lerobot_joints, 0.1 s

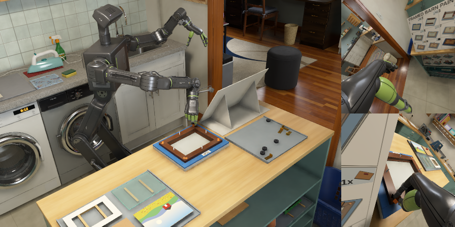R joints 88 16 -110 67 70 -99 138, 567 -196 58, -1 -3 -100, 8 -100 2, 0, tips 1 44 121, 17 48 123, 7 45 62, -10 43 56, -22 42 51. L joints 74 57 -35 102 65 -101 29, 508 340 330, 0 0 -100, -100 0 0, 96, tips 15 12 123, 21 -106 124, 4 -106 125, -13 -107 122, -28 -104 102. Torso joints 469. Base. Camera 805 -1773 1061, -20 84 -50, 98 20 -6
{"right_j1.pos": 87.9, "right_j2.pos": 16.2, "right_j3.pos": -109.9, "right_j4.pos": 67.0, "right_j5.pos": 70.5, "right_j6.pos": -99.1, "right_j7.pos": 138.1, "right_grip.pos": 0, "right_thumb_x.pos": 1.0, "right_thumb_y.pos": 44.1, "right_thumb_z.pos": 120.7, "right_index_x.pos": 17.3, "right_index_y.pos": 48.1, "right_index_z.pos": 123.4, "right_middle_x.pos": 6.5, "right_middle_y.pos": 45.1, "right_middle_z.pos": 62.4, "right_ring_x.pos": -9.8, "right_ring_y.pos": 42.8, "right_ring_z.pos": 56.1, "right_little_x.pos": -21.9, "right_little_y.pos": 42.2, "right_little_z.pos": 50.6, "left_j1.pos": 73.7, "left_j2.pos": 56.6, "left_j3.pos": -34.8, "left_j4.pos": 101.7, "left_j5.pos": 65.3, "left_j6.pos": -101.3, "left_j7.pos": 29.2, "left_grip.pos": 100, "left_thumb_x.pos": 15.0, "left_thumb_y.pos": 12.0, "left_thumb_z.pos": 123.1, "left_index_x.pos": 21.1, "left_index_y.pos": -105.6, "left_index_z.pos": 124.2, "left_middle_x.pos": 3.9, "left_middle_y.pos": -106.2, "left_middle_z.pos": 125.3, "left_ring_x.pos": -12.6, "left_ring_y.pos": -106.9, "left_ring_z.pos": 121.5, "left_little_x.pos": -28.2, "left_little_y.pos": -104.4, "left_little_z.pos": 102.2, "t1.pos": 468.6, "forward.pos": 0.0, "left.pos": 0.0, "turn_left.pos": 0.0}

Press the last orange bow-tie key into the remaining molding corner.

{"right_j1.pos": 87.9, "right_j2.pos": 16.1, "right_j3.pos": -109.8, "right_j4.pos": 66.9, "right_j5.pos": 70.5, "right_j6.pos": -99.3, "right_j7.pos": 137.9, "right_grip.pos": 0, "right_thumb_x.pos": 14.0, "right_thumb_y.pos": 57.1, "right_thumb_z.pos": 117.7, "right_index_x.pos": 18.3, "right_index_y.pos": 41.1, "right_index_z.pos": 120.4, "right_middle_x.pos": 6.5, "right_middle_y.pos": 45.1, "right_middle_z.pos": 62.3, "right_ring_x.pos": -10.0, "right_ring_y.pos": 42.2, "right_ring_z.pos": 56.0, "right_little_x.pos": -21.6, "right_little_y.pos": 42.2, "right_little_z.pos": 50.5, "left_j1.pos": 73.8, "left_j2.pos": 56.6, "left_j3.pos": -34.8, "left_j4.pos": 101.7, "left_j5.pos": 65.3, "left_j6.pos": -101.3, "left_j7.pos": 29.1, "left_grip.pos": 100, "left_thumb_x.pos": 15.0, "left_thumb_y.pos": 12.0, "left_thumb_z.pos": 123.1, "left_index_x.pos": 21.1, "left_index_y.pos": -105.6, "left_index_z.pos": 124.2, "left_middle_x.pos": 3.9, "left_middle_y.pos": -106.2, "left_middle_z.pos": 125.3, "left_ring_x.pos": -12.6, "left_ring_y.pos": -106.9, "left_ring_z.pos": 121.5, "left_little_x.pos": -28.2, "left_little_y.pos": -104.4, "left_little_z.pos": 102.2, "t1.pos": 468.5, "forward.pos": -0.1, "left.pos": -0.1, "turn_left.pos": 0.0}
